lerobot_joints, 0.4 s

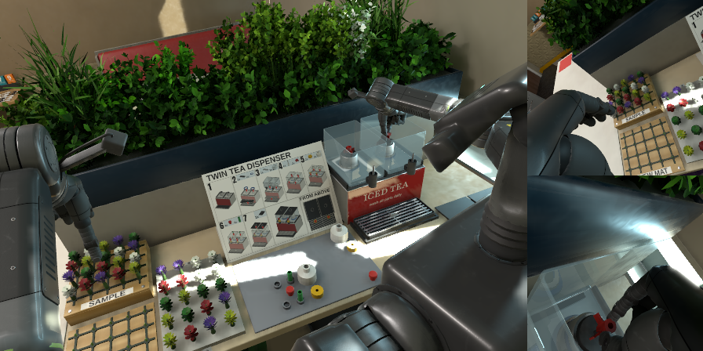R joints 88 43 -81 59 45 -91 84, 615 -472 1049, 2 -4 -100, 34 -94 5, 3, tips 16 33 124, 16 58 125, 7 45 63, -10 44 56, -22 42 51. L joints 10 113 21 94 110 -81 12, 378 463 1313, 0 0 -100, -100 0 0, 96, tips 15 12 123, 21 -106 124, 4 -106 125, -13 -107 122, -28 -104 102. Torso joints 344. Base. Camera -143 393 1670, 74 -36 -56, -51 -85 -13
{"right_j1.pos": 87.7, "right_j2.pos": 43.4, "right_j3.pos": -81.2, "right_j4.pos": 59.4, "right_j5.pos": 45.1, "right_j6.pos": -90.7, "right_j7.pos": 84.1, "right_grip.pos": 3, "right_thumb_x.pos": 15.6, "right_thumb_y.pos": 33.1, "right_thumb_z.pos": 124.0, "right_index_x.pos": 15.8, "right_index_y.pos": 57.8, "right_index_z.pos": 125.3, "right_middle_x.pos": 6.7, "right_middle_y.pos": 44.6, "right_middle_z.pos": 63.3, "right_ring_x.pos": -9.8, "right_ring_y.pos": 43.5, "right_ring_z.pos": 55.6, "right_little_x.pos": -21.9, "right_little_y.pos": 41.8, "right_little_z.pos": 51.1, "left_j1.pos": 9.7, "left_j2.pos": 113.4, "left_j3.pos": 21.5, "left_j4.pos": 93.6, "left_j5.pos": 110.3, "left_j6.pos": -80.7, "left_j7.pos": 11.9, "left_grip.pos": 100, "left_thumb_x.pos": 15.0, "left_thumb_y.pos": 12.0, "left_thumb_z.pos": 123.1, "left_index_x.pos": 21.1, "left_index_y.pos": -105.6, "left_index_z.pos": 124.2, "left_middle_x.pos": 4.0, "left_middle_y.pos": -106.2, "left_middle_z.pos": 125.3, "left_ring_x.pos": -12.6, "left_ring_y.pos": -106.9, "left_ring_z.pos": 121.5, "left_little_x.pos": -28.1, "left_little_y.pos": -104.4, "left_little_z.pos": 102.2, "t1.pos": 344.4, "forward.pos": 0.0, "left.pos": 0.0, "turn_left.pos": 0.0}

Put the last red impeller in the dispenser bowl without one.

{"right_j1.pos": 86.7, "right_j2.pos": 43.5, "right_j3.pos": -81.1, "right_j4.pos": 59.5, "right_j5.pos": 44.9, "right_j6.pos": -89.9, "right_j7.pos": 84.7, "right_grip.pos": 0, "right_thumb_x.pos": 17.8, "right_thumb_y.pos": 47.9, "right_thumb_z.pos": 119.0, "right_index_x.pos": 17.9, "right_index_y.pos": 44.0, "right_index_z.pos": 120.3, "right_middle_x.pos": 6.6, "right_middle_y.pos": 44.5, "right_middle_z.pos": 63.2, "right_ring_x.pos": -9.9, "right_ring_y.pos": 43.7, "right_ring_z.pos": 55.4, "right_little_x.pos": -21.4, "right_little_y.pos": 41.1, "right_little_z.pos": 51.2, "left_j1.pos": 9.7, "left_j2.pos": 113.4, "left_j3.pos": 21.5, "left_j4.pos": 93.6, "left_j5.pos": 110.3, "left_j6.pos": -80.7, "left_j7.pos": 11.9, "left_grip.pos": 100, "left_thumb_x.pos": 15.0, "left_thumb_y.pos": 12.0, "left_thumb_z.pos": 123.1, "left_index_x.pos": 21.1, "left_index_y.pos": -105.6, "left_index_z.pos": 124.2, "left_middle_x.pos": 4.0, "left_middle_y.pos": -106.2, "left_middle_z.pos": 125.3, "left_ring_x.pos": -12.6, "left_ring_y.pos": -106.9, "left_ring_z.pos": 121.5, "left_little_x.pos": -28.1, "left_little_y.pos": -104.4, "left_little_z.pos": 102.2, "t1.pos": 344.4, "forward.pos": -0.1, "left.pos": 0.0, "turn_left.pos": 0.0}
